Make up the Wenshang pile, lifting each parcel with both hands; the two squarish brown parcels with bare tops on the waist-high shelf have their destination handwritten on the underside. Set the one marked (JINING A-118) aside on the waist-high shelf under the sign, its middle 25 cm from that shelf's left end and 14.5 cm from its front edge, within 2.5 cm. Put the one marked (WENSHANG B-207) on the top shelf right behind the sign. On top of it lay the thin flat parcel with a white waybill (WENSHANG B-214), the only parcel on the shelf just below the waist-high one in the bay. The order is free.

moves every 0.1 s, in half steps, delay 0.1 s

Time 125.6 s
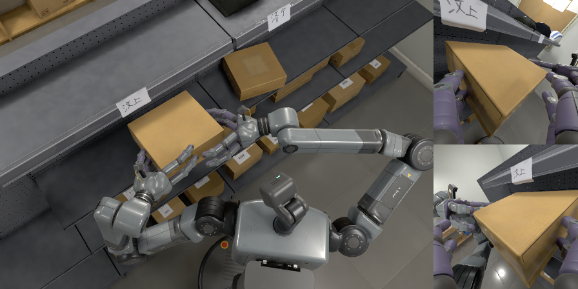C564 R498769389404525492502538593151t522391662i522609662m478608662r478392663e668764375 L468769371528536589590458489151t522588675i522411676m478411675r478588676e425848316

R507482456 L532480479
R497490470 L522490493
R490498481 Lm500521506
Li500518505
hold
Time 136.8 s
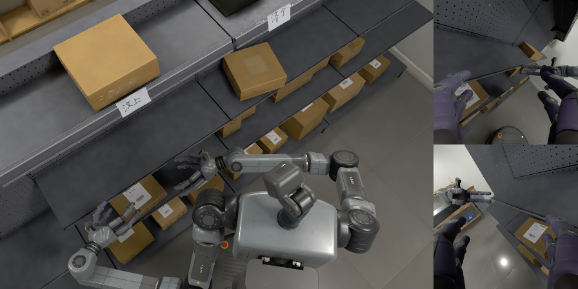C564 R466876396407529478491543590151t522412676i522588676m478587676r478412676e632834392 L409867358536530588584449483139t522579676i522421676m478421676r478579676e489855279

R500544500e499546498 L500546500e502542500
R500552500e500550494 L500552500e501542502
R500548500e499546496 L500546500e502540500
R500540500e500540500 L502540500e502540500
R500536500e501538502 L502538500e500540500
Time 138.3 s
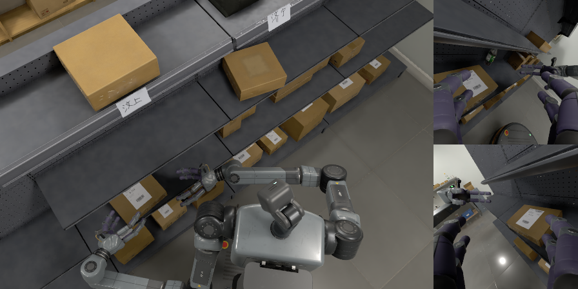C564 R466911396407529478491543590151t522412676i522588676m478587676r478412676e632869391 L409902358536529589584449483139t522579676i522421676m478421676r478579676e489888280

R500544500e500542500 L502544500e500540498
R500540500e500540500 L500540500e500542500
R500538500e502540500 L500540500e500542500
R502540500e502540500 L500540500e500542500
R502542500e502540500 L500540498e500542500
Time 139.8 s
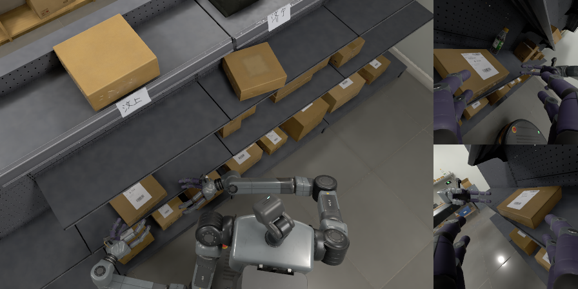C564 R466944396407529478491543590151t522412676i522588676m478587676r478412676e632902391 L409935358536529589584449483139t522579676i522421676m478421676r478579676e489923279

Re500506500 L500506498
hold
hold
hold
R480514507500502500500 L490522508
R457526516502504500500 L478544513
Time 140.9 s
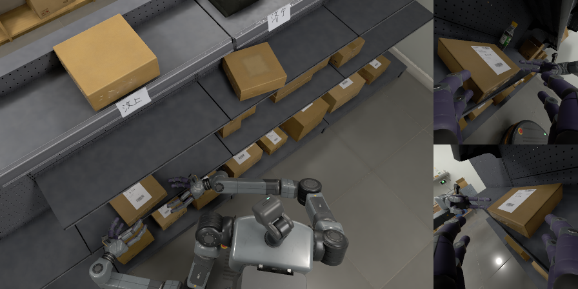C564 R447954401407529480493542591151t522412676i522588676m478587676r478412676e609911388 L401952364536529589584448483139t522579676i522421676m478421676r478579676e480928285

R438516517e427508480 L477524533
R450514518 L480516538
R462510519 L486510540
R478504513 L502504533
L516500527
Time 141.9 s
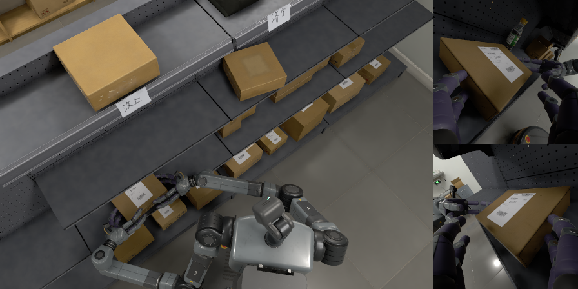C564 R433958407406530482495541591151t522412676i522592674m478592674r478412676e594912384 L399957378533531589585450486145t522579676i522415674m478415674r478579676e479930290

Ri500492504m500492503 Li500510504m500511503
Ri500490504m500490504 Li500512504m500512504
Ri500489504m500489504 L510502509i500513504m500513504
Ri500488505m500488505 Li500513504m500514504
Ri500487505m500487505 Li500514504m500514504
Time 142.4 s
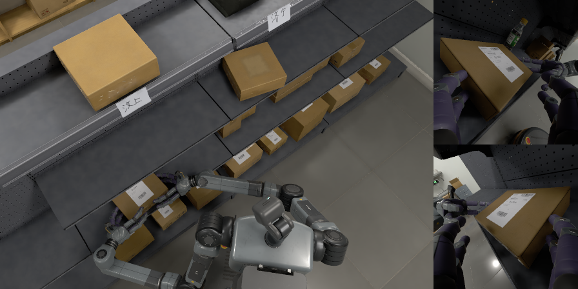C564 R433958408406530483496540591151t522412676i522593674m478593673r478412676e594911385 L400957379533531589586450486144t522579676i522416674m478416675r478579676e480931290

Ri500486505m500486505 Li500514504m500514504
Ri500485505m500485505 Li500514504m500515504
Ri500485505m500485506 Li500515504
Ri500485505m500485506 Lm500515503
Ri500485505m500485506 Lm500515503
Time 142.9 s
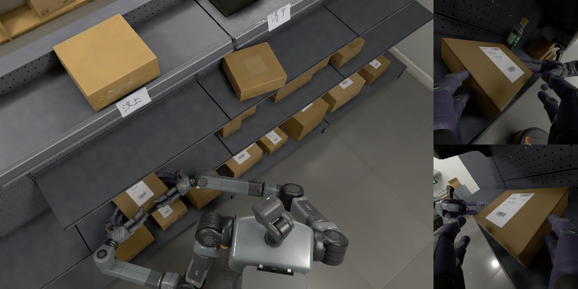C564 R433958409406530484497540592151t522412676i522591675m478591675r478412676e595911385 L400957379532532589586450487142t522579676i522418676m478418675r478579676e481931290

R492492482i500484505m500484505 L513496507i500515503m500515503
R498474475496492501500m500484505 L522478503
R506450468496492501500 L532456498503506495500m500515503e514500495
R517426465496490499500i500484506m500484506 L542434496502506492500i500514503e521498491
R525414467495490497500i500483506m500483506 L552422499502506490500
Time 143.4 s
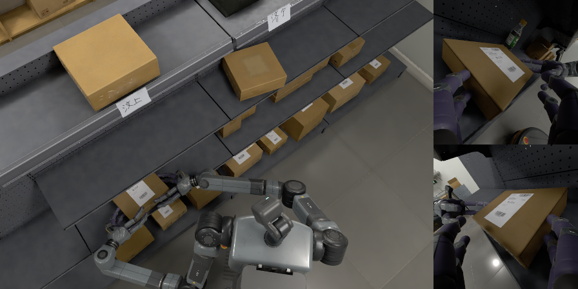C564 R436953407407532484498541591151t522412676i522590675m478590675r478412676e601904392 L403951377531532589585449489139t522579676i522421676m478421676r478579676e485930287

R531406467493490496500 L558418498500508490500
R538404462491490496500i500482506m500482506e547436536 L564414493501508488500
R544404457491490496500i500482506m500482506e548434531 L566412492501510488500
R544406455492492498500i500481506m500481506 L566412490499512489500m500513504
R545410452490494498500 L569414488499512489500
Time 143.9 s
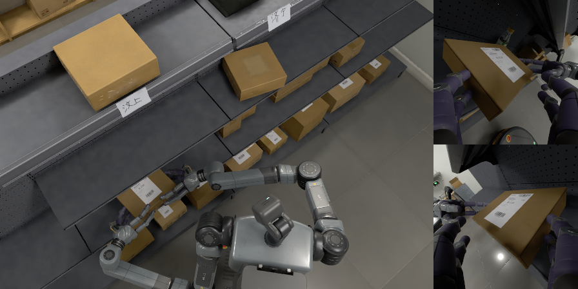C564 R449929403409538481501546589151t522412676i522589675m478589676r478412676e616877404 L416929373533534588581442492139t522579676i522421676m478421676r478579676e493925279

R548414450488494497500 L571416487499512489500
R552416447488496499500i500481505m500481505e555464502 L571416487499514489500
R555418446488498499500e563464497 L571418487499514489500
R555422444485498500500m500481505e560476492 L574420486499516489500i500514504m500515503
R556426442485496500500i500483505e563478489 L574422484497516489500
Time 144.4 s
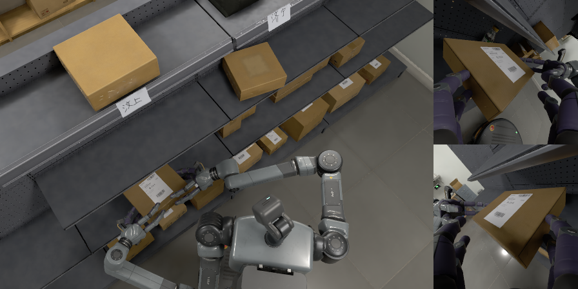C564 R464909397411542483507551586151t522412676i522587676m478587676r478412676e630862405 L431909367537539584578437494140t522579676i522420676m478420676r478579676e498920272

R556428440485496500500e561476486 L574422486497516489500i500515504
R552430441485498502500i500484505e558478484 L570428485496516491500
R545440445487496503500 L565438487498516491500i500516504e499484489
R537452452489496503500 L558448492500514492500m500516504e496492493
R525464457491494504500m500482506 L547462495500514492500i500517504
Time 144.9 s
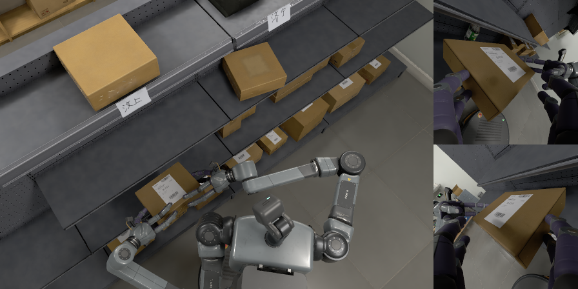C564 R482891388412545484515559580151t522412676i522587676m478588675r478412676e648854401 L446890361544544578574433496141t522579676i522419676m478419676r478579676e500912265

R513474464492494506500 L535472499
R501486471494492507500 L526484504i500518504m500517504
Rm500481506
L515498508
R488498481m500480506 Li500519503m500518503
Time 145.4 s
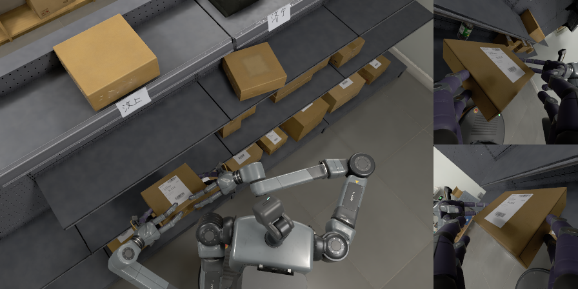C564 R488886384412545485518561577151t522412676i522589676m478589675r478412676e654851398 L452884359547546576574433496141t522579676i522419676m478419676r478579676e500909263

L515498508506508493500
Rm500479506
Ri500481505 Lm500517504
Li500518504
L515498508
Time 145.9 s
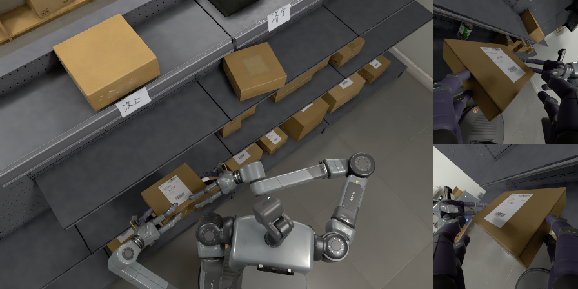C564 R488886385412546485518561578151t522412676i522589676m478589675r478412676e654851398 L452884359547546576574432496139t522579676i522421676m478421675r478579676e500909263

R489492479i500481506m500478507e490508506 L515494508e496502507
R489484479e490500506 L515486508e496494507
R489478479i500480506e492494506 L515478508i500518504e496488507
R489474479e490488506 L515474508506508493500e496482507
R488466481e490482506 L515468508e496476507
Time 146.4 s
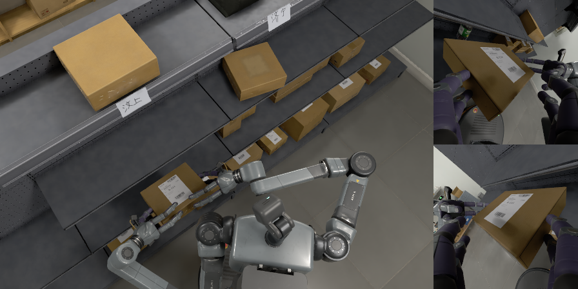C564 R488882384412546485518561578151t522412676i522589675m478589676r478412676e654846398 L452881358547546576573432495140t522579676i522421676m478420676r478579676e499905263

R488460481m500477506e490476506 L515462508e496472507
R489456479e493474504 L514456510e494470507
R489450479e493472504 L514450510e490466506
R487448478m500477506e491470504 L515450508e492466506
R486452480e490472506 L515454508e496468507
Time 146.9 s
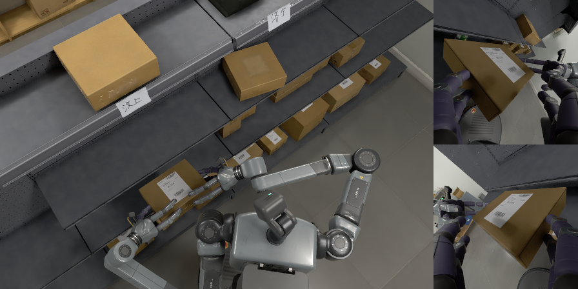C564 R488870384412546485518560578151t522412676i522588676m478588676r478412676e654835398 L452869359547546575573432496140t522579676i522420676m478420676r478579676e498894263

R488456481i500480506e493474504 L515456508e496468507
R489458479i500480506e493476504 L516458508e498468508
R489458479e493476504 L516460508e498468508
R489460479e490476506 L515462508e498470508
R487458478e490476506 L514460510e498470508
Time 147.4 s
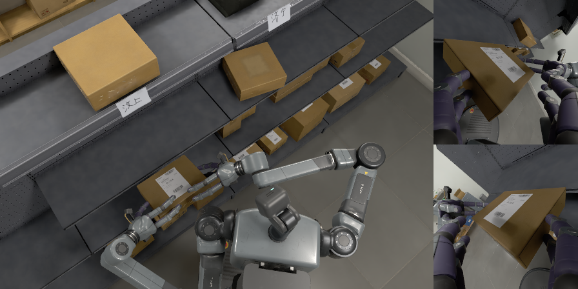C564 R488860384412546485518560578151t522412676i522587676m478587676r478412676e654825398 L452858358547546575573432496140t522579676i522420676m478420676r478579676e498884263

R486456480m500478506e490476506 L514458510i500519505m500518505e498468508
R486454480e492474506 L515456508e496468507
R489458479e492476506 L516460508e498470508
R489460479e493476504 L516462508e498470508
R487460478e492478506 L516462510e498470508
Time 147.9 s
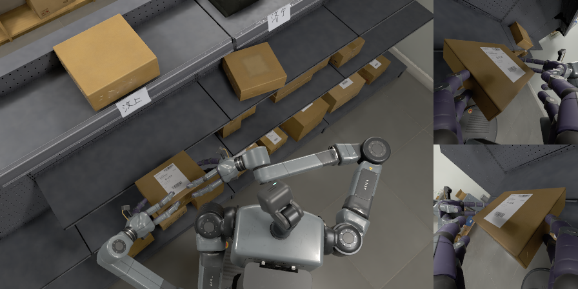C564 R488847385412546485518560578151t522412676i522587676m478587676r478412676e654812398 L452846358547546575573432496140t522579676i522420676m478420676r478579676e499871263

R487456478e490476506 L514456510i500520504m500519504e496470507
R487456478e492476506 L515456508e496468507
R487458478e492476506 L515460508m500519503e498470508
R489460479e492478506 L516462508i500520503e498470508
R489460479m500478507e493478504 L516460510e498472508
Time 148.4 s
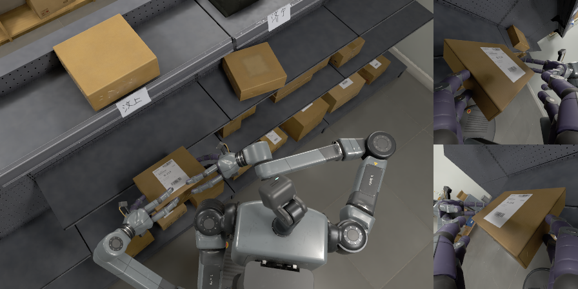C564 R488837385412546485518560578151t522412676i522587676m478587676r478412676e654803398 L452836358547546576573432496140t522579676i522420676m478421676r478579676e498862263

R487460478e490478506 L516460510e498470508
R487456478e490476506 L515458508e496468507
R487456478e490476506 L515458508e496470507
R487458478e490476506 L516460508m500516503e496470507
R487460478e492478506 L516462508i500517503e498472508
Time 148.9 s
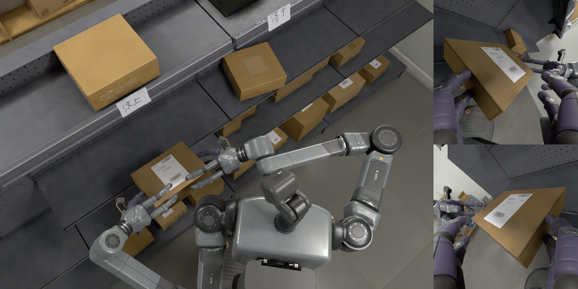C564 R488826385412546485518560578151t522412676i522588676m478588676r478412676e654792398 L452825358547546576573432496138t522579676i522422676m478422676r478579676e498851263

R489460479e492480506 L516462510e498472508
R489458479e492478506 L516460510i500517503m500515503e496470507
R487458478m500476506e492478506 L515460508e496470507
R487458478i500480505e490476506 L515460508i500516503e496470507
R487458478e492476506 L515460508e496470507
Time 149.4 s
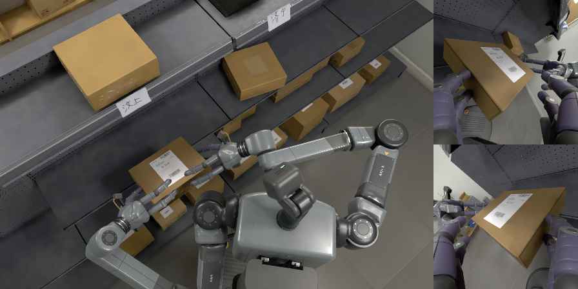C564 R488814385412546485518560578151t522412676i522588676m478588676r478412676e654779398 L452813358547546576573432496139t522579676i522421676m478421676r478579676e499838263

R487458478e493478504 L516458510e496470507
R489458479e492478506 L516460510i500517504e496470507
R489460479i500482505e492478506 L516462508m500516504e498472508
R487458478e490478506 L516460508e498472508
R487458478m500478505e490478506 L515460508e496470507
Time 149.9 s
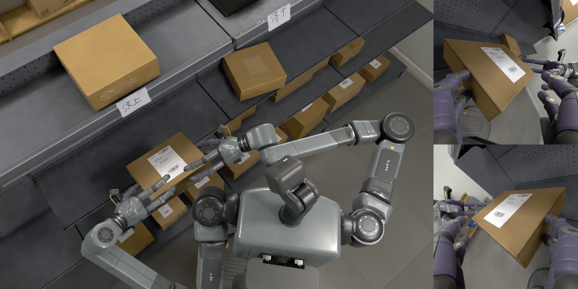C564 R488804385412546485518560578151t522412676i522586676m478587676r478412676e654770398 L452803359547546576573432496140t522579676i522420676m478420676r478579676e499829263

R487460478e492478506 L515462508e498470508
R487460478i500483505e493478504 L515460508e498470508
R489456479m500479506e493476504 L516458510i500519504m500518504e496468507
R489458479e493476504 L516460510e496470507
R489462479e492480506 L516464508e500472508
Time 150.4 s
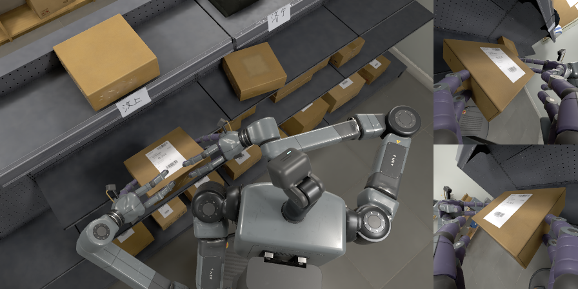C564 R488792385412546485518560578151t522412676i522587676m478587676r478412676e654757398 L452791359547546576573432496141t522579676i522420676m478420676r478579676e499816263

R489470479m500479506e490482506 L515470508e504474509
R489478479i500483505e490488506 L515478508i500520504e504482509
R487484478e490498506 L515486508m500519504e500492508
R487490478 L515492508e496502507
Ri500483506m500479507
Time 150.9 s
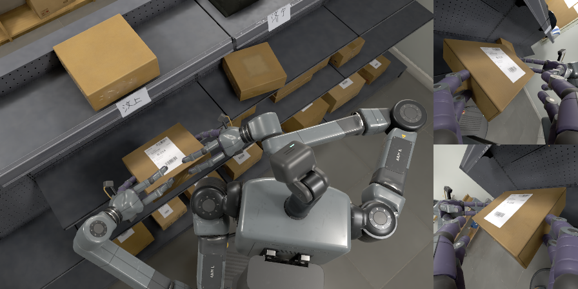C564 R488786384412546485518561578151t522412676i522587676m478588676r478412676e654751398 L452785358547546576573432496141t522579676i522420676m478420676r478579676e500810263

Li500520504
hold
Rm500477507 Li500520504
hold
R492486482m500476507 L518484511m500519504
R496460483500492510500i500480506 L522460512509508496500
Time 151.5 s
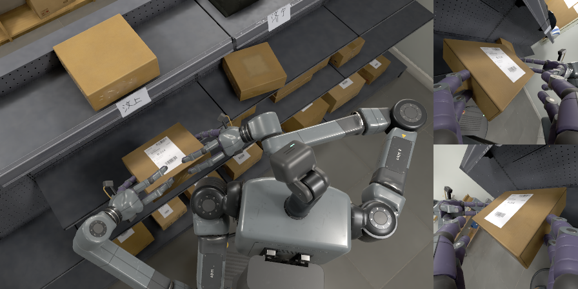C564 R488785385412546485518561578151t522412676i522589676m478589676r478412676e654751398 L452784359547546576573432496140t522579676i522420676m478420676r478579676e499809263

R500434485501492511500 L526436513513510499500
R503414486503492513500m500475506e510480492 L529416516515510500500i500520504
R505402487505492514500i500479505 L531404518515508498500m500518504e438510517
R505394487505492514500m500475506 L533396517515510498500e424514522
R505392489507492514500 L532394518516510500500e415508526
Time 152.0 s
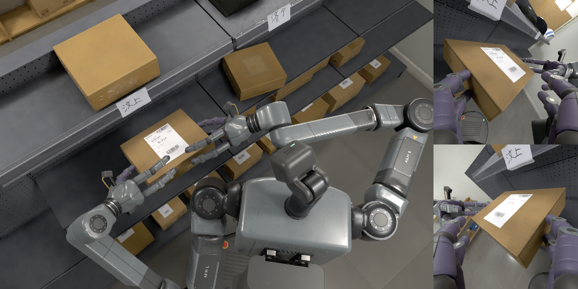C564 R492762386410543489516556581151t522412676i522587676m478588676r478412676e660741394 L456761361546543578576436490139t522579676i522421676m478421676r478579676e486808264

R505390489509492515500 L530394522518512501500m500518504e405506534
R505390489511492515500 L530394522520514501500
R502390490513494516500 L530394522522514501500
R502392490515496516500 L527396525526516502500e420472523
R500392490518498517500i500482505 L522396528528520503500i500519504m500517504e418470529
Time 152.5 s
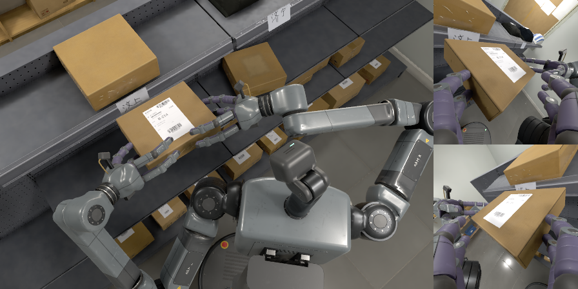C564 R496735389408538497516546587151t522412676i522587676m478587676r478412676e663735390 L459735364545537581580443481139t522579676i522421676m478421676r478579676e466803267

R492396498522498518500 L513402538530522503500e416474541
R476406513527500517500m500478506 L497412555534522504500e414478555
R455428530523498516500i500482506 L478432571532520504500e414494573
R432456551515492514500m500478507 L461458581524514502500e414510598
R416482565506484510500 L449478586514508501500e419516610
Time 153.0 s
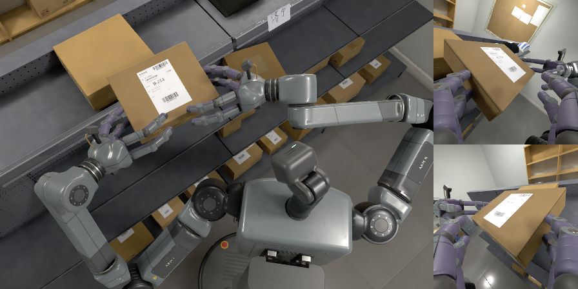C564 R492710399405528513520527594151t522412676i522588676m478587676r478412676e658723388 L452711377551522583582458461139t522579676i522421676m478421676r478579676e439793282

R408496570498480508500i500482506m500478507 L446488585504502499500e429510610
R405500565492480506500 L446490577499500498500e443498595
R406498555488480505500 L446488569495500497500m500516503e452486585
R406494546489480503500m500477506 L445486563493500494500e459472566
R402492545487482503500 L441486563493502494500i500518504e463466559
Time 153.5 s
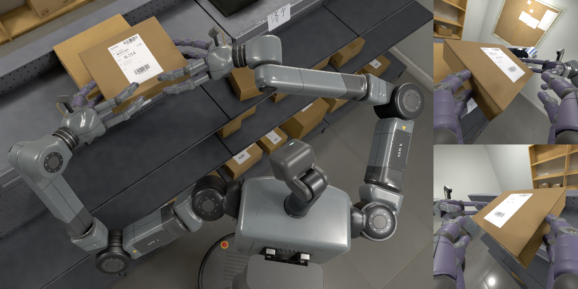C564 R472709419404528504513532594151t522412676i522588676m478588676r478412676e639727398 L434709395545525586584456468139t522579676i522421676m478421676r478579676e427791302

R400494545487482503500i500481505 L438488567493502494500e465466564
R401496547489484503500 L438490573493504494500
R412506546491486502500 L446498575495506497500m500515503
R429512536 L463508567499506498500
R448518518497488505500m500479505 L483514549
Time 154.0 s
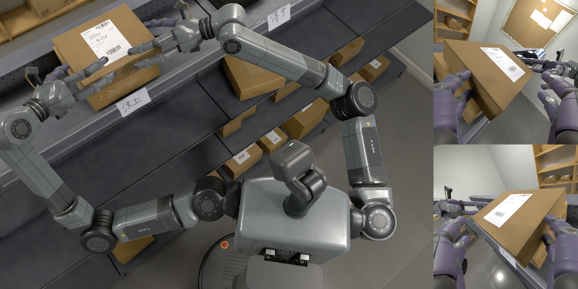C564 R449709439405531497510539591151t522412676i522587676m478586676r478412676e604733402 L412708413542532585584451477139t522579676i522421676m478422676r478579676e418780316

R468520498i500483504 L500518531i500517503m500514503
R482520483498490508500m500480505 L514520518
R487518478 L520518509
R487514476i500484505 L521514507
R485508478
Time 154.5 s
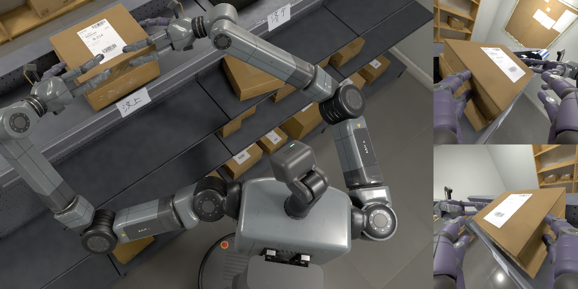C564 R447714442405530497509540591151t522412676i522586676m478587676r478412676e600736402 L410713416541532586584451478139t522579676i522422676m478422676r478579676e418781315

Ri500485505m500481506 Lm500514503
R483504477 L516500510i500516503
Ri500486504 Lm500513503
hold
R486504480m500481505 L516500510
R489502487i500486504m500482505 L508500510i500515504
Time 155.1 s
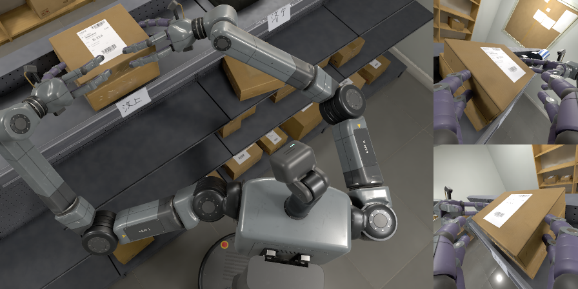C564 R446715442405530497509539592151t522412676i522586676m478587676r478412676e601737403 L409714416541532586585452478139t522579676i522422676m478422676r478579676e419782315

R493500496i500487504e480510499 L500498508m500512503
R496500501i500488504 L494496507m500511503
R501498504i500490503m500486504 L491494502
R509492504i500493502m500489503 L491492494i500510502m500507502
R519484499i500496501m500493502 L495486480i500507501m500505501
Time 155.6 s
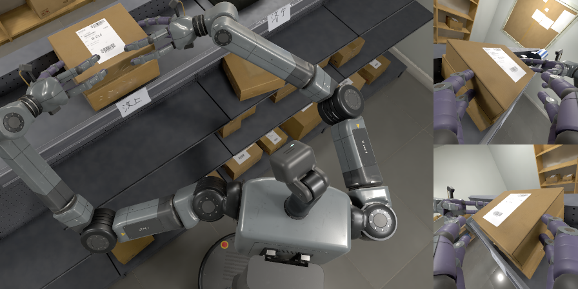C564 R447715445404529494507540591147t522412676i522579679m478578679r478412676e600738402 L406713416543531585583451475132t522579676i522428678m478428678r478579676e418781317

R530474479i500500501m500497501 L511476466i500503500m500501500e499492496
R541470461i500508498m500501500 L528468453i500496499m500494498
R548468448i500510497m500505499 L541466444i500490498m500491498
R550468442i500509497m500511497 L544468439i500489497m500491498
R553472437i500505498m500511496 L548474434i500492498
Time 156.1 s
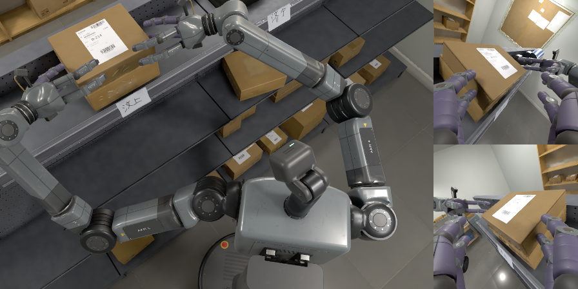C564 R455709438404528492505541591151t522412676i522582678m478576680r478412676e608737404 L410707407545530584583451473131t522579676i522429678m478426677r478579676e418780316

R554478431m500508497e573482496 L553480429
R555484427 L556484425
R556486425m500502499 L556484425e509512482
R552488433 L552486433
R543490443 L545490445
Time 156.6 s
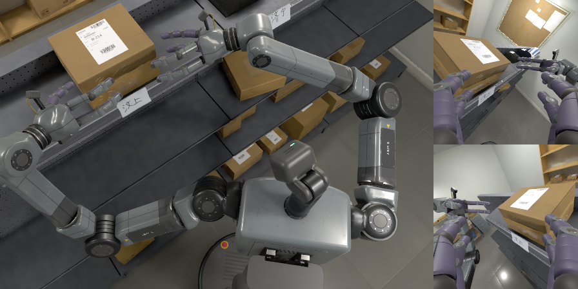C564 R471703417404528493505541591151t522412676i522587676m478587676r478412676e631732401 L426701385544530585583451474139t522579676i522421676m478421676r478579676e420784311

R531494460 L531494460
R518496476 L519496474
R507500489 L507500489
L500500498
hold
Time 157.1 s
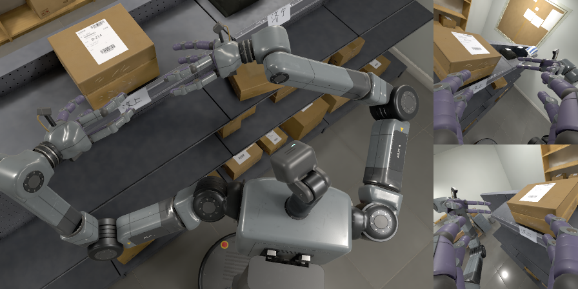C564 R478701409404528492504541591151t522412676i522587676m478588676r478412676e637731400 L432700377545530584583451474139t522579676i522421676m478421676r478579676e421784310

hold
hold
hold
R502498499
L502498500
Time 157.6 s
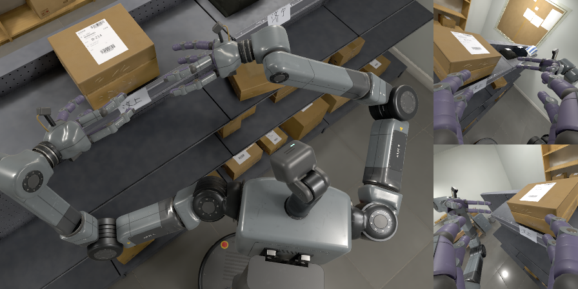C564 R477701409404528492504541591151t522412676i522587676m478588676r478412676e637731400 L432700377545530584583451473139t522579676i522421676m478421676r478579676e421784310

hold
hold
hold
hold
hold
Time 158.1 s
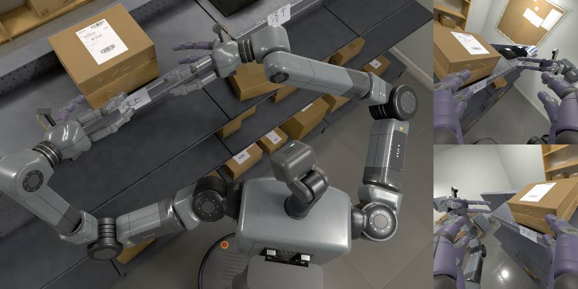C564 R477701409404528492504541591151t522412676i522587676m478588676r478412676e637731400 L432700377545530584583451473139t522579676i522421676m478421676r478579676e420784310

hold
hold
hold
hold
hold
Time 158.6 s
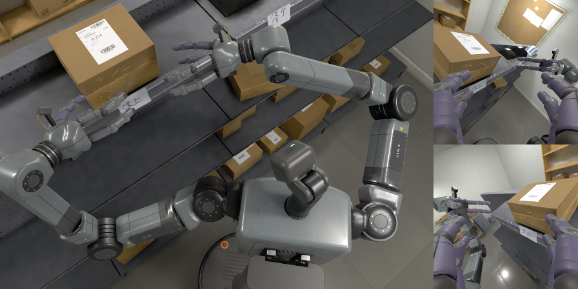C564 R477701409404528492504541591151t522412676i522587676m478588676r478412676e637731400 L432700377545530584583451473139t522579676i522421676m478421676r478579676e420784310

done
